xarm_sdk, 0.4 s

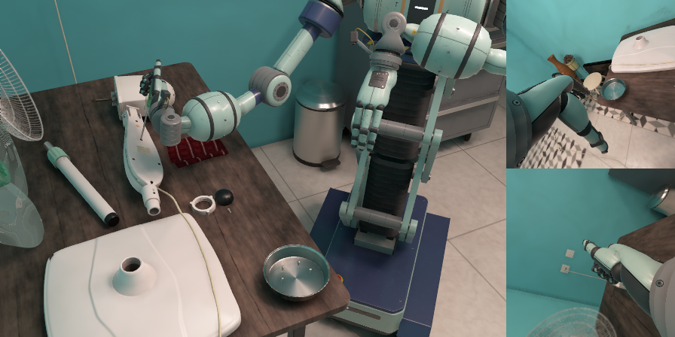R 460 -674 258, -10 -97 23, -98 6 -20, 0, tips 65 95 80, 22 51 75, 5 51 78, -11 48 74. L 518 -41 298, 0 0 -100, -100 0 0, 96, tips 15 12 123, 21 -106 124, 4 -106 125, -13 -107 122. Camera 1496 97 982, -71 -29 -64, -38 93 0
right.set_servo_cartesian([460.4, -673.7, 258.3, -40.5, -72.5, 125.9])
right.set_gripper_position(0)
right.move_thumb(65.0, 95.4, 79.8)
right.move_index(22.0, 50.9, 75.2)
right.move_middle(5.4, 51.4, 77.9)
right.move_ring(-11.3, 48.3, 73.5)
left.set_servo_cartesian([517.7, -41.4, 297.7, -179.9, 0.0, -89.9])
left.set_gripper_position(850)
left.move_thumb(15.1, 12.0, 123.1)
left.move_index(21.1, -105.7, 124.2)
left.move_middle(4.0, -106.2, 125.3)
left.move_ring(-12.5, -106.9, 121.6)

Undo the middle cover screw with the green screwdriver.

right.set_servo_cartesian([457.2, -674.9, 258.1, -43.1, -72.6, 126.3])
right.move_thumb(64.0, 95.4, 79.8)
right.move_index(22.0, 51.1, 74.5)
right.move_middle(5.4, 51.4, 77.8)
right.move_ring(-12.3, 48.3, 73.5)
left.set_servo_cartesian([517.6, -41.8, 297.9, -179.8, 0.0, -89.9])
